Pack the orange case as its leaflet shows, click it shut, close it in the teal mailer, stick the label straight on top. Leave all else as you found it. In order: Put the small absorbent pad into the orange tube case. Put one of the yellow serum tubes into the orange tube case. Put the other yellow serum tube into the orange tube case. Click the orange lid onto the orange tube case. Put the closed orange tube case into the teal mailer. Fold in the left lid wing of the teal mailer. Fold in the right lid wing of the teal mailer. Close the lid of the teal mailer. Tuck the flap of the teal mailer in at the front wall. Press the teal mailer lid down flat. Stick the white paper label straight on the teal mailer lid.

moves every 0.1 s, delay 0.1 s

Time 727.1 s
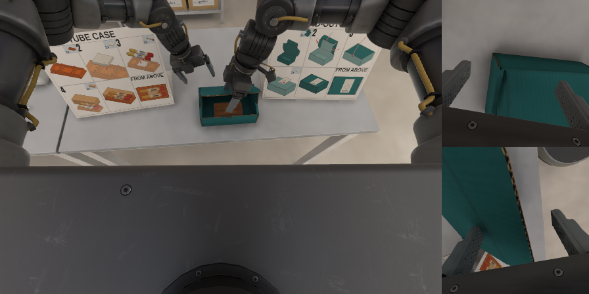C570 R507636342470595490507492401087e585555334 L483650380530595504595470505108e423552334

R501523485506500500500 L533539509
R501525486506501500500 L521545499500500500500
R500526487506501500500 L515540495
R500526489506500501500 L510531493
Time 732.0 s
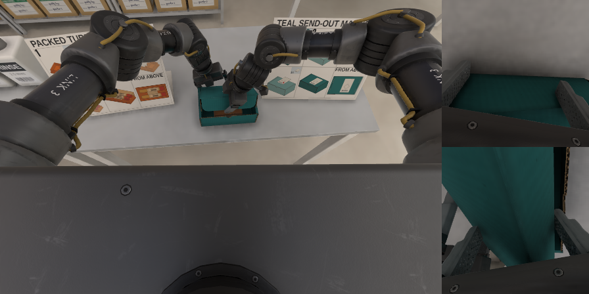C570 R506654356468593520507523403089e586570332 L497671381531595503595469507108e448572332

R500511488477500498500
R500509488477500498500 L499499502
R500509488480500499500 L494491506
R500511490483500499500 L486482510
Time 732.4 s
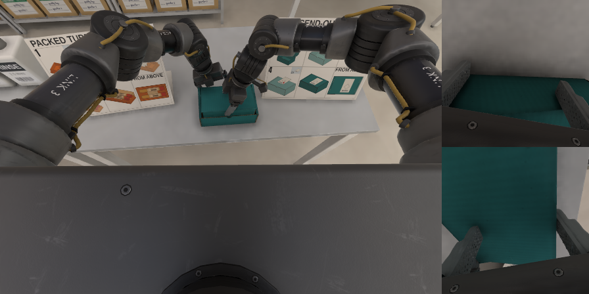C570 R506656353469595497507499400089e580569333 L497671381531595502595469507108e449572332

R500512494487500499500 L473470510
L465464504e454462509
L458459500
L459459497
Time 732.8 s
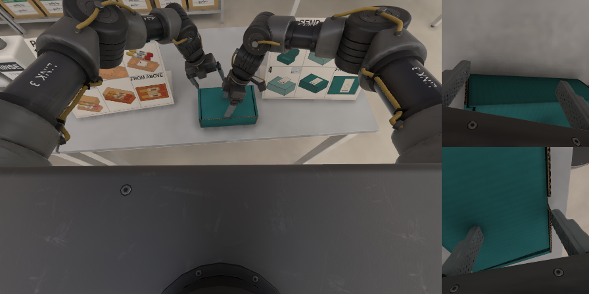C570 R506658351470594485507486401086e576570333 L489661383531595503595469506108e439564334

L466466498
L475475499
L486486500
hold
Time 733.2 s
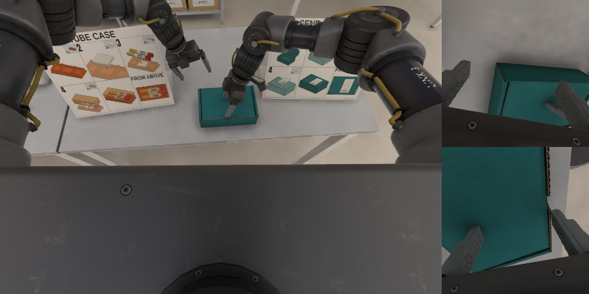C570 R507658352470594484507486401086e576570333 L476648383531595503595469506108e423552335

hold
hold
hold
hold
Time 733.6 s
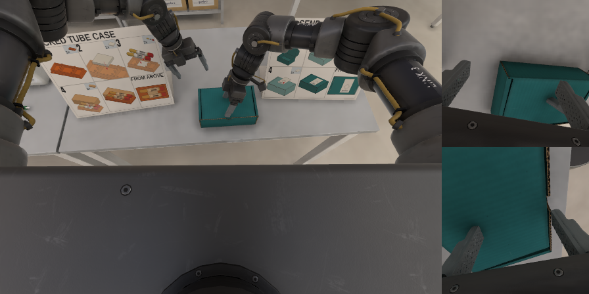C570 R507658352470594484507486401086e576570333 L474646383531595502595469507108e421550335

L499501501
hold
hold
L500501501
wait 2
R500491497 L500495488
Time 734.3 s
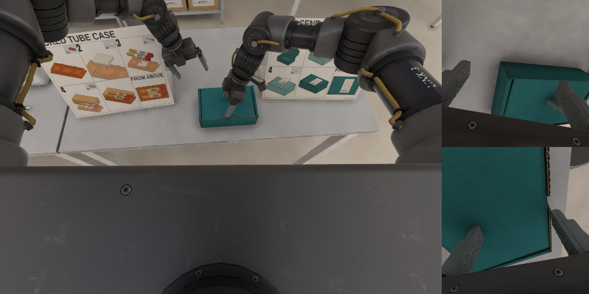C570 R507658352470594484507486401086e576570333 L474647383531595502595469507108e422551335

R501479498499500500494 L500489474
R503473505504499504500 L500483458
R505476510510498508482 L500480447
R509484514515497510500 L500477442
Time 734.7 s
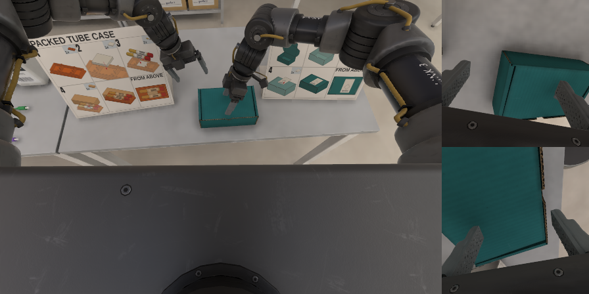C570 R507652351469594485507487401086e579567332 L474644374531595502595469507108e414547333

R509491516517496511484 L501477442e469483489
R510495517517496511500e538505489 L501478444e476482491
R509496517517497511487e537506487 L500480445e480484492
R509494517517497512500 L500482453e487486494
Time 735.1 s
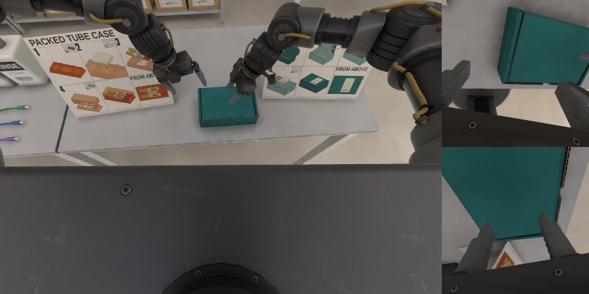C570 R510647357457590503512509401056e593567330 L474634353531595503595469507108e402540329

R509496514517497512488 L499487463
R509494516517497512500 L500493479
R510495515517497511494
R508495514514498509500 L501500500
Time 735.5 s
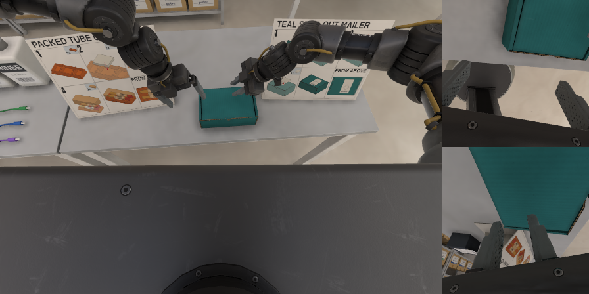C570 R514646364443580520513533407031e606572324 L474630338531595503595469506108e398537327

R506496510511498507500
hold
R501499501
hold
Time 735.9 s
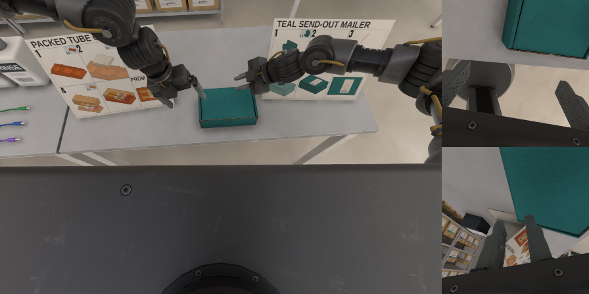C570 R516645368436570530512548413025e613575318 L474630338531595502595469507108e398537327

hold
B501500501
B507500506
B518500517
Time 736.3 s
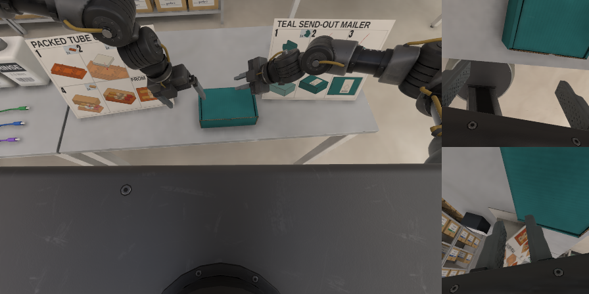C570 R516645368435570530512548413025e613575318 L474630338531595502595469507108e398537327

R499501502500500500500 B532501531
L498502504 B546502543
L497503505 B555502551
R497502503 L497502503 B563503557
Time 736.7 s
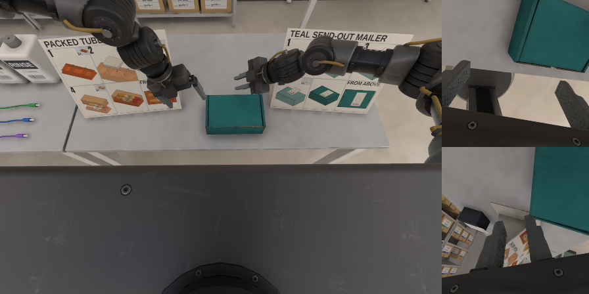C570 R516644368435570530512548413025e613576320 L474630338530595503595469506108e397537328

B565504561
B565504561
B563503557
B556503551
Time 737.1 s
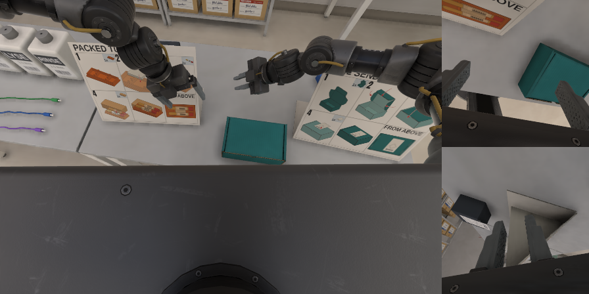C570 R516645368435570530512548413025e613575318 L474630338531595502595469507108e397537327

B546502542
B534501531
R502497496 B521501518
hold
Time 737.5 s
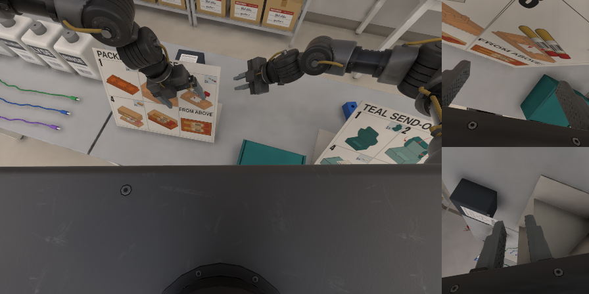C570 R516645367436570530512548413025e613575317 L474631337531595502595469507108e398537325

L502498497
hold
hold
R500501501 L500501501
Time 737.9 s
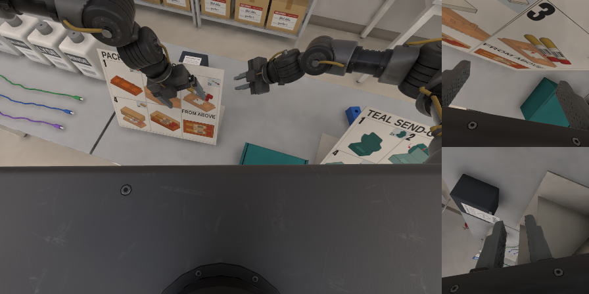C570 R516645368435570530512548413025e613575319 L474630338531595502595469507108e398537328

hold
hold
hold
hold
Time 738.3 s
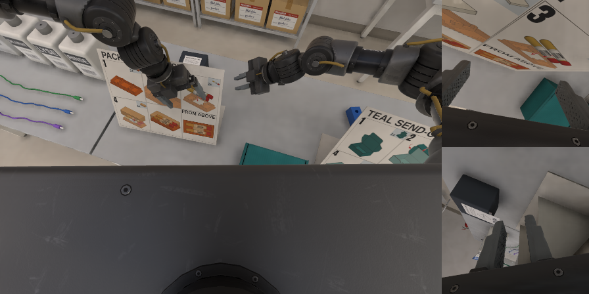C570 R516645368435570530512548413025e613575318 L474630338531595502595469507108e398537327

hold
hold
R491502507504499503500
R481505513509498506500
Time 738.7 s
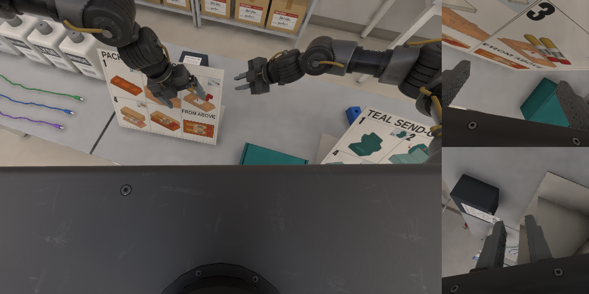C570 R516645368435570530512548413025e613575318 L474630338531595502595469507108e398537327

R470508520514498509500
R464509526516498510500
R462507529518497511500
R462504530519497512500
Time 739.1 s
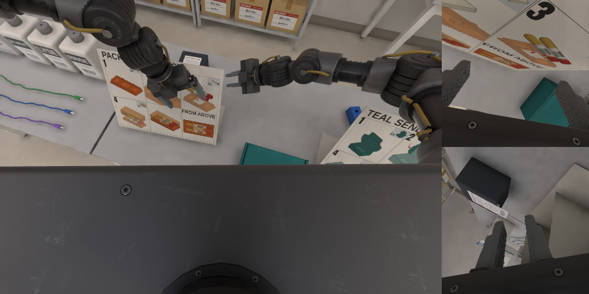C570 R507647375428558538509561422025e607584318 L474630338531595502595469507108e398537327

R464499529519497512500
R466498526519497512500
R469505513519497512500
R472515498518497512500
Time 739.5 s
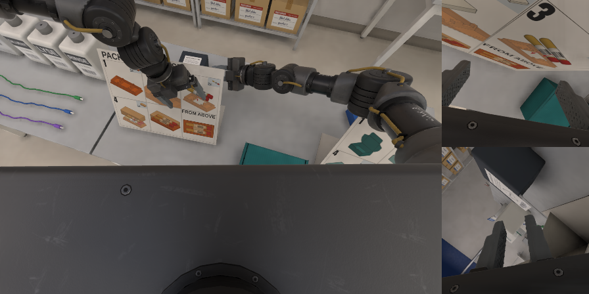C570 R493648386419537545502579439025e593595318 L474630338531595502595469507108e398537327

R477519489516498510500
R484516489512499508500
R491510492507499505500
R496505496
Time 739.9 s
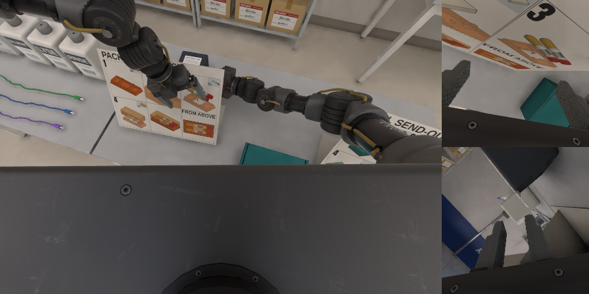C570 R484654384414516548492590456025e581608312 L474630338531595502595469507108e398537327

hold
hold
hold
R491503504
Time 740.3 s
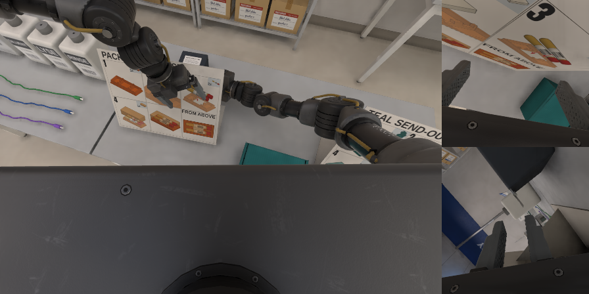C570 R483655383413513548491590458025e579610311 L474630338531595502595469507108e398537327

R482507509
R478508511500501500500
R481507510
R484505508
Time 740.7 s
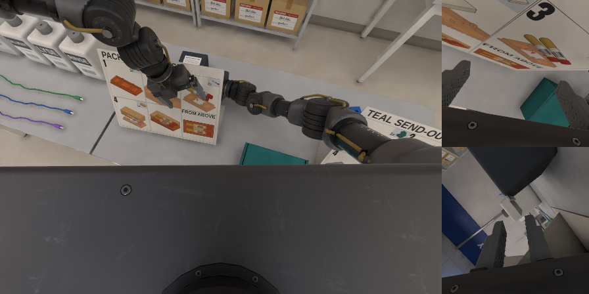C570 R477657386413513548490591459025e571610311 L474630338531595502595469507108e398537327

R485503507
R487502508
R487501507
R490497506
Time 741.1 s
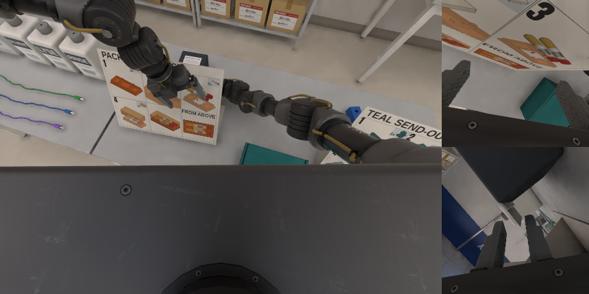C570 R471658389413513548490591459025e560611311 L474630338531595502595469507108e398537327

R495493503
R500493502
hold
hold
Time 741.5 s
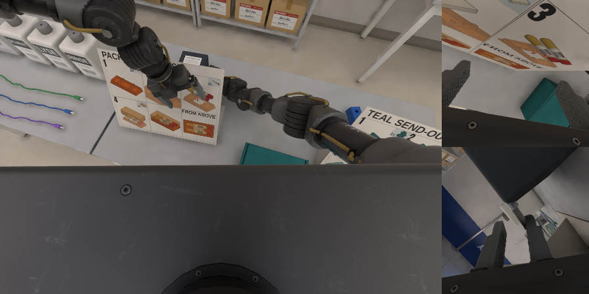C570 R469657391414513549490590459025e557609312 L474630338531595502595469507108e398537327

R500500500500500500475
hold
hold
hold
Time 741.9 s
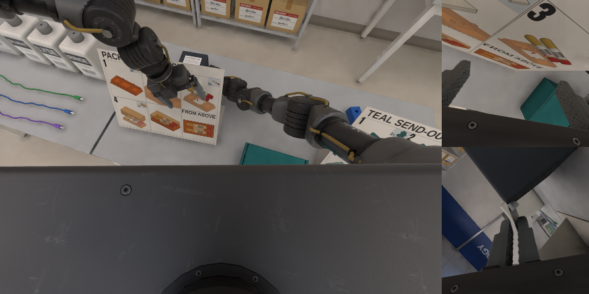C570 R469657391414513549490590459002e558609312 L474630338531595502595469507108e398537327

hold
hold
R500492500
R501484501
R501475501
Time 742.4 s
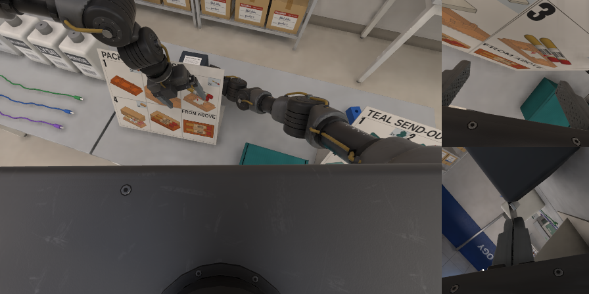C570 R469656391414513549490591459000e558609312 L474630338531595502595469507108e398537327

R501475501e520486512
R500473501
R501472500500499500500
R505466498
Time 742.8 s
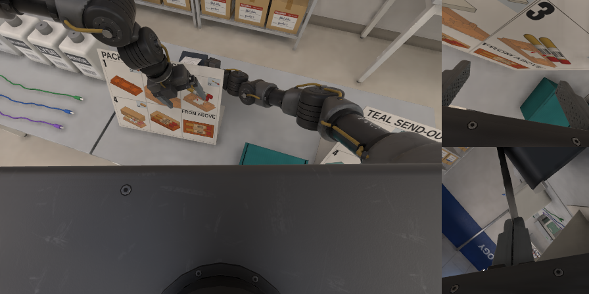C570 R469647391414513549490590459000e566604316 L474630338531595502595469507108e398537327

R513460494500498500500
R528462492500496500500
R542468492501494500500
R551480492500493500500
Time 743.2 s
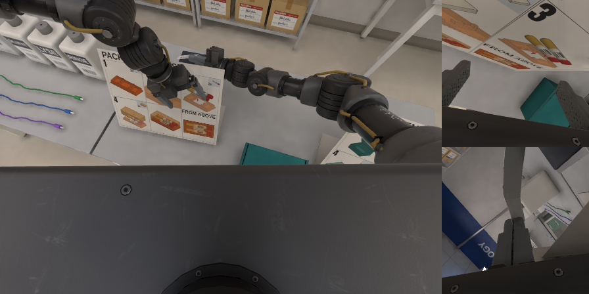C570 R474633389413513547492590458000e580598320 L474630338531595502595469507108e398537327

R551488491500493501500
R544494493500494501500
R533498494e527490495
R518500497500497500500e514493498
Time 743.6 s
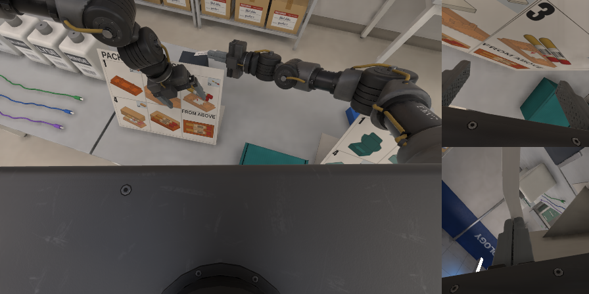C570 R493627386409513540495591458000e598592318 L474630338531595502595469507108e398537327

R507500499
hold
R500500500
hold
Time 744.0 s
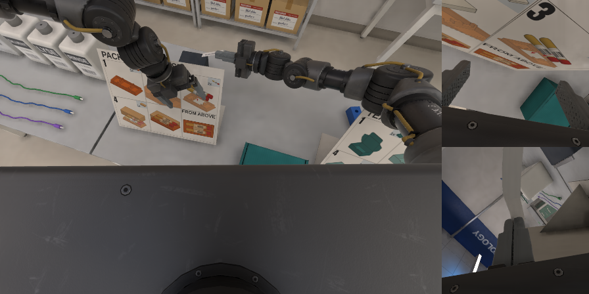C570 R497627386408513537496591458000e602590318 L474630338531595502595469507108e398537327

B497500496
B486500486
B471501473
L503498496 B457501464
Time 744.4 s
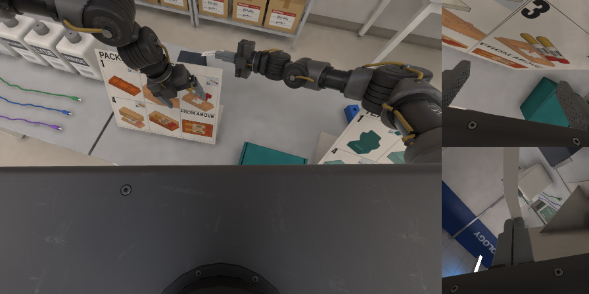C570 R498627385408513537496590457000e602590316 L474630337531595502595469507108e399537326

R503495493 B447501458
R501495493501501500500 B441502450
B438502445
L499501502 B439502446
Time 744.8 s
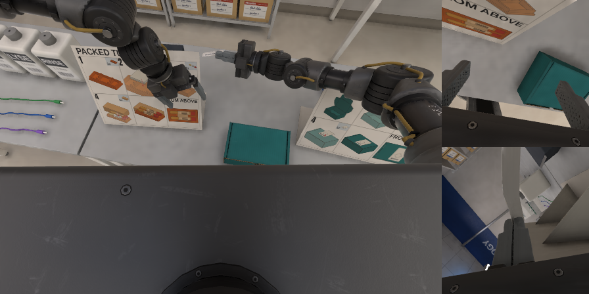C570 R497627386408513538495591458000e601590318 L474630338531595502595469507108e398537328

R500502502 B447501452
R500501501 B459500461
B473499475
R497502503 B487499489
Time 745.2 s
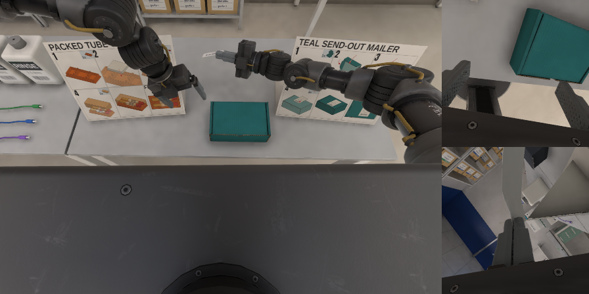C570 R498626386409513538495591458000e602590319 L474630338530595502595469507108e398537329

R496502504 L496502503
hold
R499501502500499500500
hold
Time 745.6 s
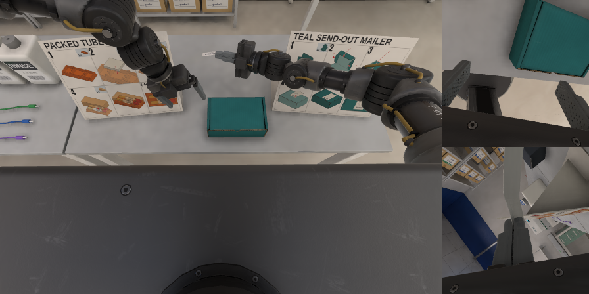C570 R498627386409513538495591458000e602590317 L474630337531595502595469507108e398537327

hold
hold
hold
hold
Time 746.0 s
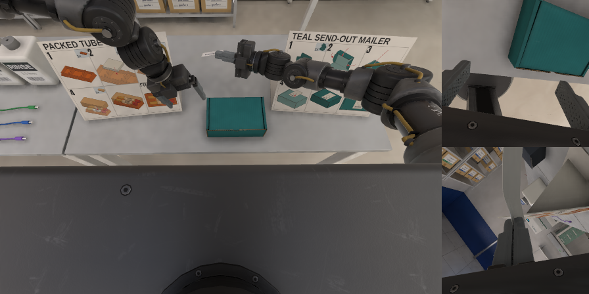C570 R497627386408513538496591458000e601590318 L474630338531595502595469507108e398537328

hold
L501499499
R501499497 L500499499501502500500 B500500500
R506501489500500501500 L500500500503510500500
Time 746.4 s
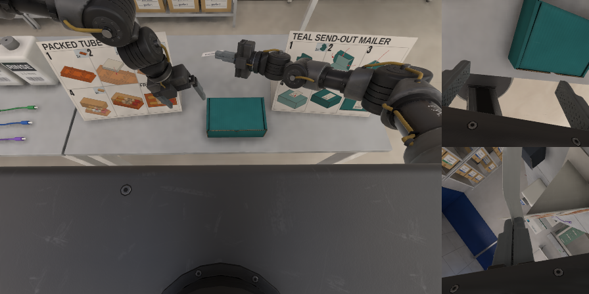C570 R497627386408513538496591458000e602590318 L474630338531595502595469507108e398537327

R513503477500499503500 L499501500507521500500
R522505463500498505500 L500500500510532501500
R528505454500498506500 L501499499513538501500
R530505449500498506500 L501499499514542501500e505492501
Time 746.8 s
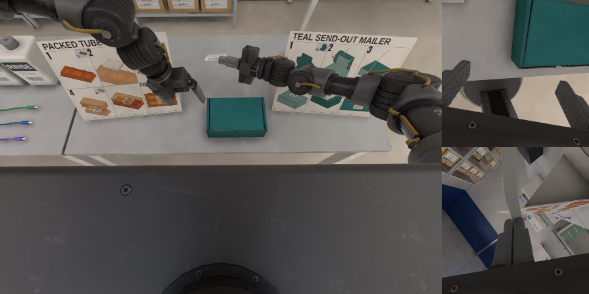C570 R502628378407510537493590458000e608592313 L474630337531595502594470482108e398537327

R530505449501498506500 L500500499513541501500
R529506448501498507500 L499500500512537501500
R529506449500498507500e531506467 L500501501510530501497
R529505449500498507500e529503468 L506504504507522501500
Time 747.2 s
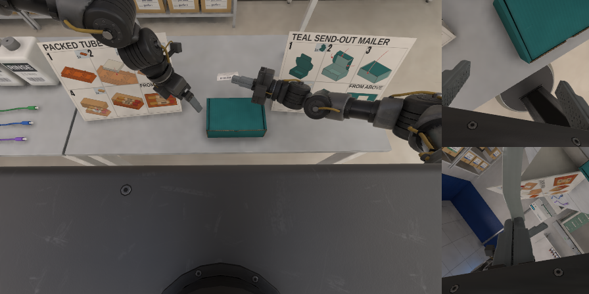C570 R513630359406503535487590458000e622596300 L474631338531595502571479432108e399535327

R528504451501497506500 L514508509505516500500
R524505458501498506500 L522514514505515500497
R518504469500498504500 L527517518506516500500
R510502483500499503500 L529520519506517501497
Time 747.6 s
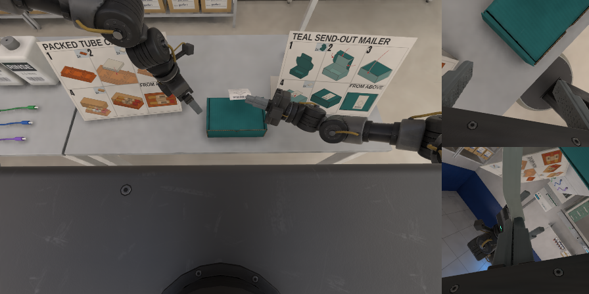C570 R524632340406495532481589458000e632596288 L478633341531595502550486415102e404536330

L529519520506518501500
L529520520507518500497
L529519521507518500500
L529519519507518500497
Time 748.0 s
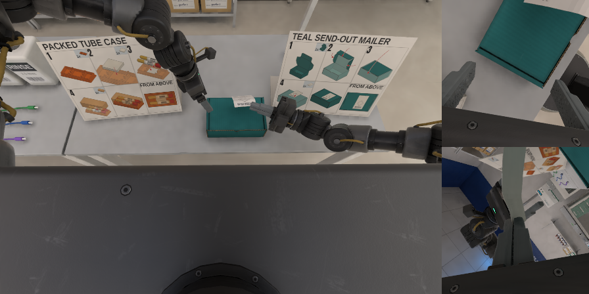C570 R526632336405493532479588458000e634596285 L490640348530595502529493404096e417541334

L529518518506517500500
L524516515505514500497
L517511512504510500500
L509506507503506500497
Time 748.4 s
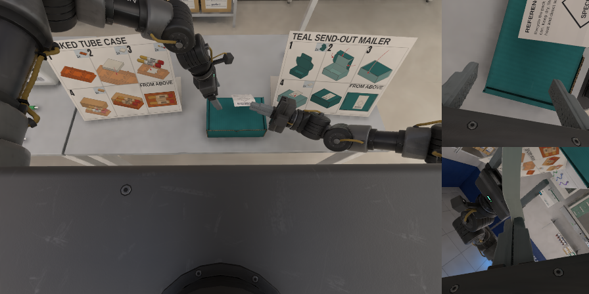C570 R526632336405493532479588458000e634596285 L500648355531595503507501400090e430547335

hold
L500500500501501500497
hold
L500499500500500500497
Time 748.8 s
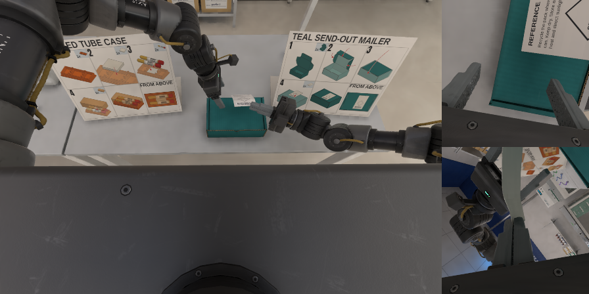C570 R526632336405493532479588458000e634596285 L503649357531595503501503400084e433548336

hold
L500500500500499500497
hold
L500500500500500500497
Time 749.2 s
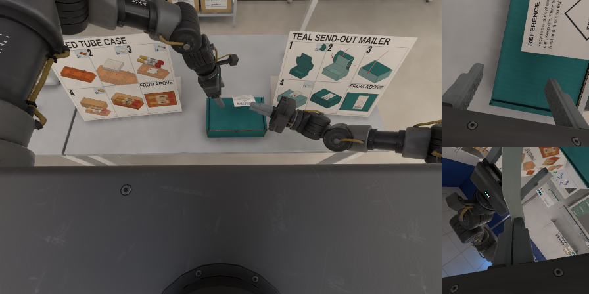C570 R526632336405493532479588458000e634596285 L503649357531595503501503400078e433548335

hold
L500499500500500500497
hold
L500500500500500500497
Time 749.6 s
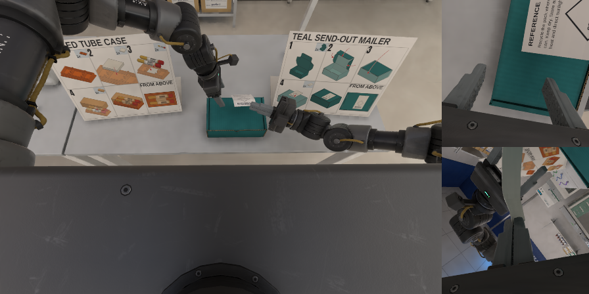C570 R526632336405493532479588458000e634596285 L503649357531595503501503400072e433548336

hold
L500500500500500500497
hold
L500500500500500500497
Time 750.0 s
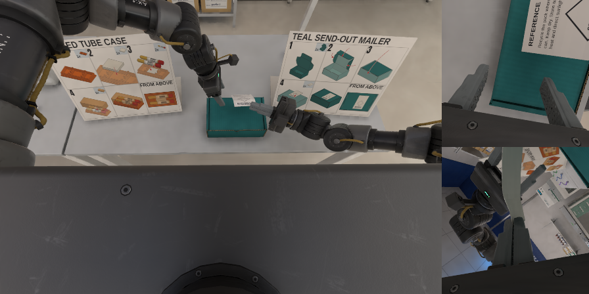C570 R526632336405493532479588458000e634596285 L503649357531595503501503400066e433548336

hold
L500500499500500500497
hold
L499500500500500500497
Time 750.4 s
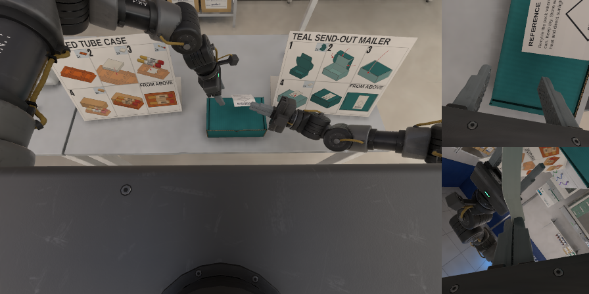C570 R526632336405493532479588458000e634596285 L503649357531595503501503400060e433548336

Le502496501
L500500500500500500497
R500500500
L500499499500500500497
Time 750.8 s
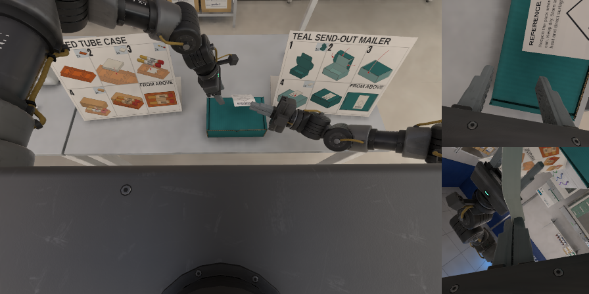C570 R526632336405493532479588458000e634596285 L503649357531595504501503400054e434546336

hold
L499500500500500500497
hold
L500500500500500500497
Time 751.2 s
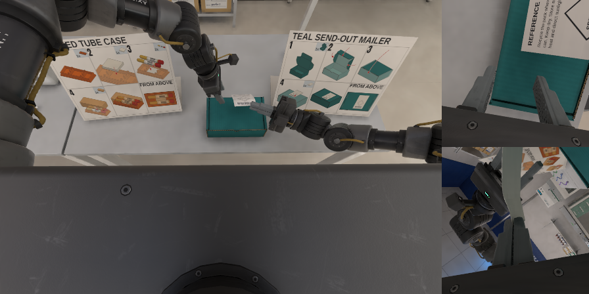C570 R526632336405493532479588458000e634596285 L503649357531595504501503400048e434546336

hold
L500500500500500500497
hold
L500500500500500500497
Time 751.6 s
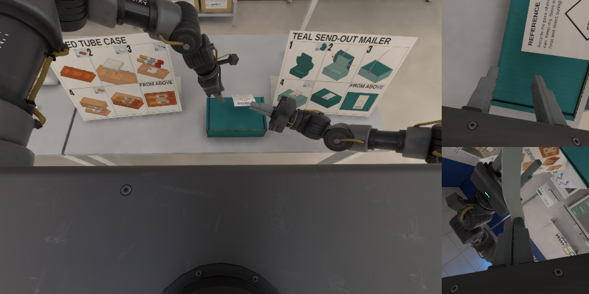C570 R526632336405493532479588458000e634596285 L503649357531595504501503400042e434546336

hold
L500500500500500500497
hold
L500500500500500500497
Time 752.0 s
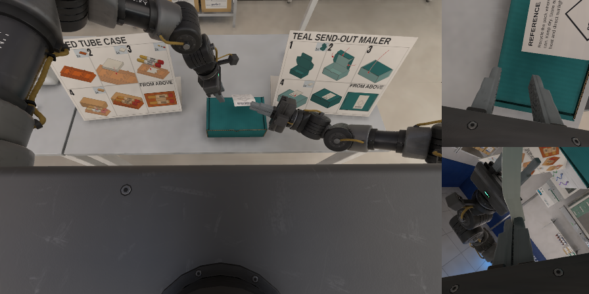C570 R526632336405493532479588458000e634596285 L503649357531595504501503400036e434546336

hold
L500500499500500500497
hold
L499500500500500500497
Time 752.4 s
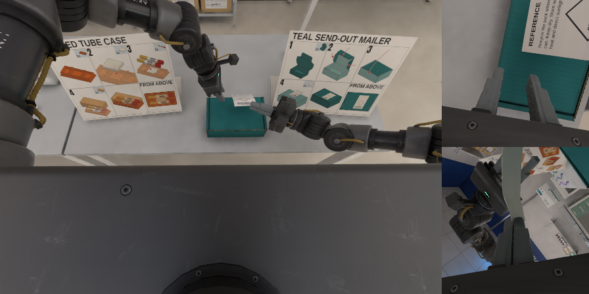C570 R526632336405493532479588458000e634596285 L503649357531595503501503400030e434546336

hold
L500500500500500500497
hold
R500501500 L500499500500500500497
